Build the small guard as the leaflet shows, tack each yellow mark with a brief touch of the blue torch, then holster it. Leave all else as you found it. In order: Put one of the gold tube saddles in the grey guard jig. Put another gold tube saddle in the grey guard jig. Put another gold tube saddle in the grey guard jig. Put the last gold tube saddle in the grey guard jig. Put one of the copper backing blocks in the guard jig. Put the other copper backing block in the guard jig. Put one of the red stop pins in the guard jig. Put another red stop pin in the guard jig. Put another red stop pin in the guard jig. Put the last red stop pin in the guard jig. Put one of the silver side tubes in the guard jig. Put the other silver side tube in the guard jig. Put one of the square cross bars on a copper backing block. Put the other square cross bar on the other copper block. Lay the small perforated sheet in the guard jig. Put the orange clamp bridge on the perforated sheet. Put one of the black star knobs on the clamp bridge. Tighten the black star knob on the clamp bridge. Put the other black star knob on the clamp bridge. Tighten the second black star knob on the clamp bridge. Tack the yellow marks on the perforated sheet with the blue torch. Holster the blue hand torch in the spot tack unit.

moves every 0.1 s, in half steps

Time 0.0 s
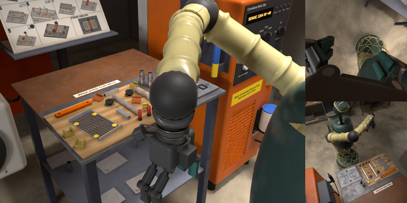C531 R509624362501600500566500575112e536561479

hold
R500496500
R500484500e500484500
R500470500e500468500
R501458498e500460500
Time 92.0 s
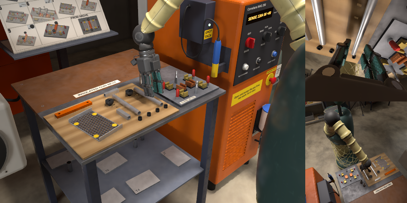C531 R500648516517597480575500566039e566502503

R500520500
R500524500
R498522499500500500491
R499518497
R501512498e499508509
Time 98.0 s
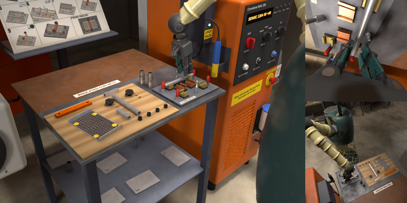C531 R537642559519597515437500578024e609504529

R461428472494532508500e515480481
R441442463493540510500
R431462456492544512500
R426480453493546514500
R424490452494544516500
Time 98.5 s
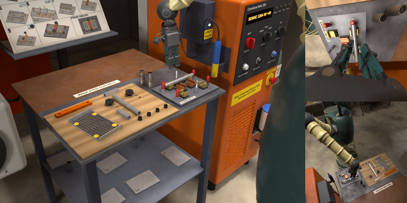C531 R519630548511599503473500596024e606499523

R421496450496544514500e455496482
R421502450497544515500
R421508450499544516500
R421512450501544517500
R422516451502544516500
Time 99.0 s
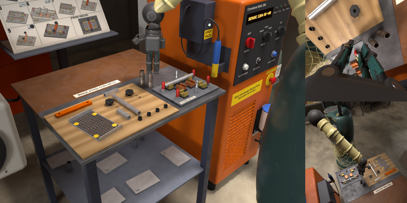C531 R497632535498600501515500599024e590497514

R422518451502544516500
R422522451504544515500
R424526452504544515500
R424528452507544514500
R427530454507544514500e411506410
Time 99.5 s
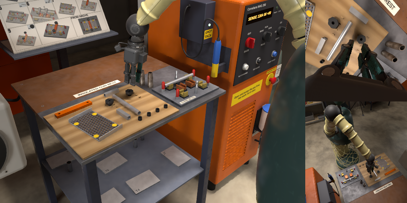C531 R476638522487599509554500584024e568496495

R434534458508542513500e413514406
R444536465509538511500e417518404
R462534475509530508500
R477528484506518506500
R490516493502508504500
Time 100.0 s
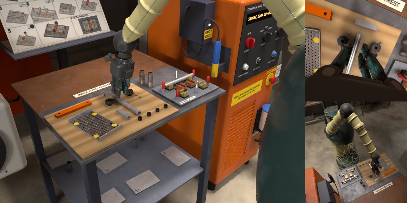C531 R465647514483597519575500566024e548500473

hold
R500500500
hold
R500500500
hold
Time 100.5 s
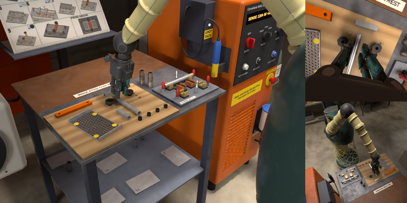C531 R465647514483597519575500566024e548501472

R502500501
R502500501
hold
hold
R500512500
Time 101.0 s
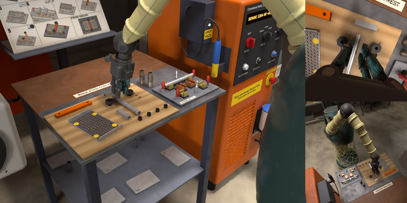C531 R465647515483597519575500566024e548501473

R500524500
R500530500
R500528500
R501520498
R501512498
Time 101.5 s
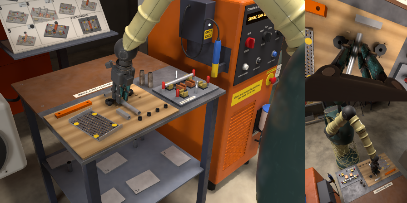C531 R465654515483597519575500566024e544505473

R501506498
hold
R498500499500500500476
hold
hold
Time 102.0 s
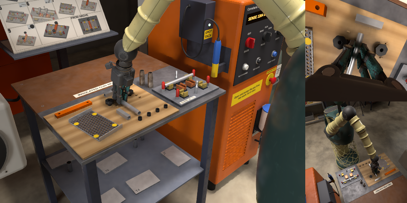C531 R465655515483597519575500566017e543505473

hold
hold
hold
hold
R504476501500502500500
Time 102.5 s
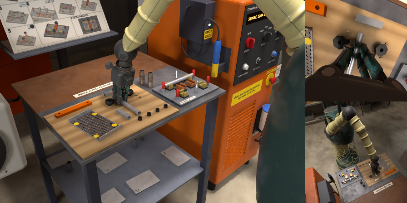C531 R465655515483597519576500566017e543505473

R512452503500508500500
R537440510500522500500
R560442518498536499500
R573452524498542499500
R580464527501544498500
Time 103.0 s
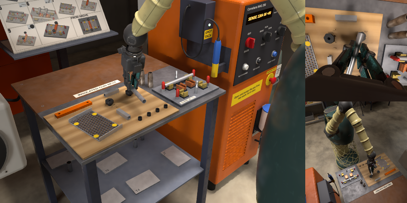C531 R479640519489597523591501542017e552495466

R585472528501544498500
R588474527499544497500
R589480528499544497500
R591484529500544500500e521482480
R591488529500544500500e518486483
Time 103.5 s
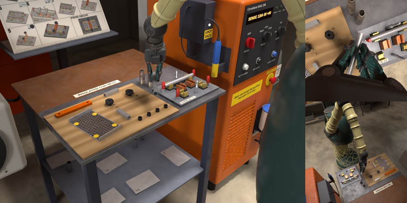C531 R503634527499597526600501501017e559488457

R591488529499544497500e514490483
R589492528499544497500
R589494528501544498500
R591498529501544498500
R591500529501544498500
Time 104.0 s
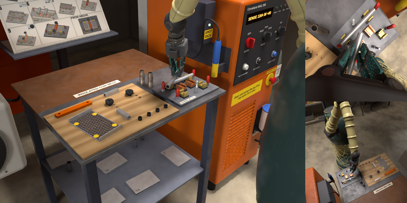C531 R528633535510597524592500460017e562486454

R589504528499544497500
R588508527498544499500
R580514524500544500500
R568520521501540498500
R546524514499530497500
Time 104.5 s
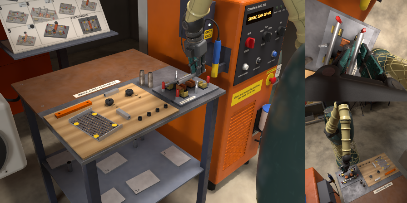C531 R550637542518597517569500428017e560488458

R526522508501518498500
R511514505501508498500
hold
hold
hold
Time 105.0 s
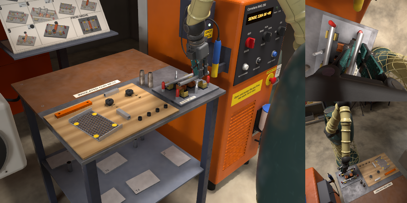C531 R552639543520597516565499424017e557490460

hold
hold
R499498497
hold
R498498499
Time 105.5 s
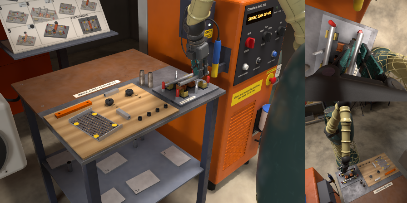C531 R552639542520597517565499424017e557490459

hold
hold
hold
R500508500
R498518499
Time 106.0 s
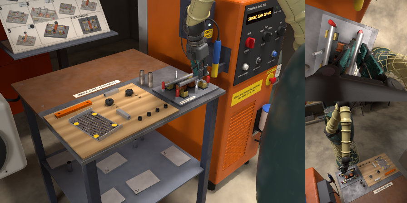C531 R552641543520597516565499424017e557490460

R498522499501500498500
R500520500
R501522498502500501500e494508520
R501526498
R500524500
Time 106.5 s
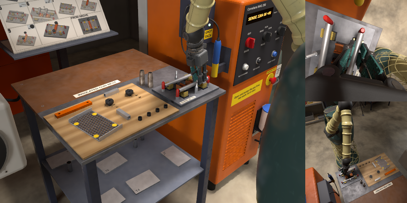C531 R552648543521596517565500424017e553493464

R500520500
R499514497
R501510498
hold
hold
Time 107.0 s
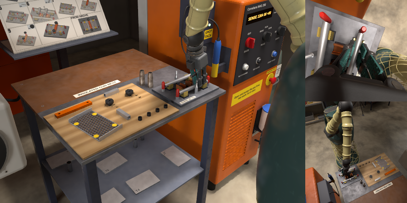C531 R552650542520596517565500424017e552495466

R500502500498500499514
R500500500500500500510
hold
hold
hold
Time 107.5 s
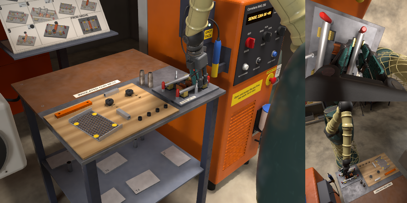C531 R551650543520596517565500424027e552495466

hold
hold
R499476497
R495448497500498500511
R480428487499484502500
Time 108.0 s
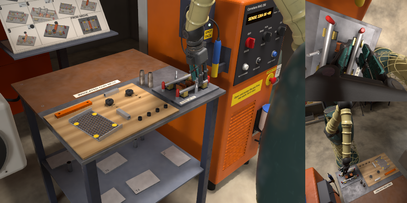C531 R550643542520596518566500425035e555492462

R460426473496470502500
R443442462495464504500
R432460457495460504500
R426476453493458503500
R422486451492458504500e534484506
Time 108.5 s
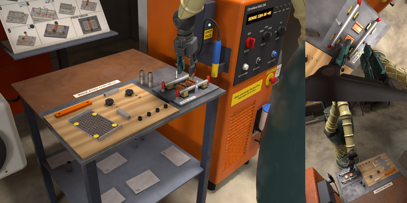C531 R533631530510598518589499454038e566483453

R421494450492458504500e528488516
R423498449493458503500
R422504448493458503500
R420508447492460502500
R419512448492460502500
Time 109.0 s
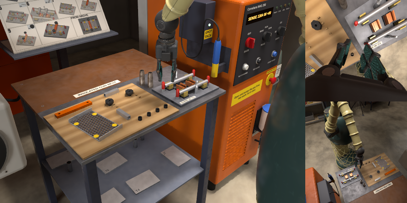C531 R511631516502599514600499493038e569482456

R421514450492460502500
R422518448492460502500
R423520449492458502500
R423524449491458499500
R425526450491460499500e470530545
